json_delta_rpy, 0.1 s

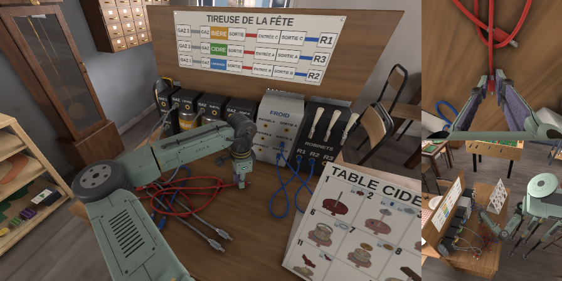R 670 92 24, 5 -9 -99, 85 53 -1, 15. Base. Camera 235 33 562, 72 30 -63, 38 -92 0

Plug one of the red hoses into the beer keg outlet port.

{"arm": {"position": {"x": -0.2, "y": 0.4, "z": 8.8}, "grip": 0.00}}
